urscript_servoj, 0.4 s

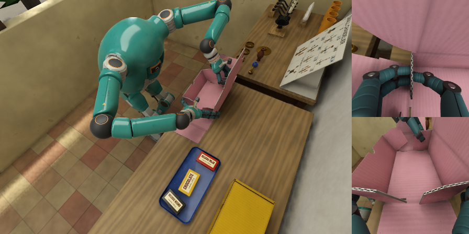R joints 104 83 -79 107 145 -44 18, 505 -104 38, -1 82 -57, 100 1 0, 126, tips 0 -102 126, 12 104 127, -12 102 129. L joints 124 65 -85 125 -121 81 4, 561 113 50, 62 1 -79, 1 -100 -1, 0, tips 0 10 129, 12 -6 130, -12 -5 130. Torso joints 322. Base. Camera 715 -604 785, -32 43 -84, 85 52 -6
servoj([1.8170, 1.4538, -1.3875, 1.8727, 2.5390, -0.7643, 0.3227]) # right
rq_move(0) # right
set_thumb([0.000, -0.102, 0.126]) # right
set_index([0.012, 0.104, 0.127]) # right
set_middle([-0.012, 0.102, 0.129]) # right
servoj([2.1644, 1.1306, -1.4825, 2.1755, -2.1157, 1.4082, 0.0612]) # left
rq_move(255) # left
set_thumb([0.000, 0.010, 0.129]) # left
set_index([0.012, -0.006, 0.130]) # left
set_middle([-0.012, -0.005, 0.130]) # left
set_torso([0.322])
set_base([0.000, 0.000, 0.0000])

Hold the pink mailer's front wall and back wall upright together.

servoj([1.8172, 1.4473, -1.3851, 1.8599, 2.5409, -0.7742, 0.3181]) # right
set_thumb([0.000, -0.090, 0.136]) # right
set_index([0.012, 0.103, 0.128]) # right
set_middle([-0.012, 0.089, 0.137]) # right
servoj([2.1585, 1.1269, -1.4873, 2.1701, -2.1180, 1.4024, 0.0578]) # left
set_thumb([0.000, 0.003, 0.126]) # left
set_index([0.012, -0.001, 0.128]) # left
set_middle([-0.012, 0.004, 0.124]) # left
set_base([0.000, 0.000, 0.0002])
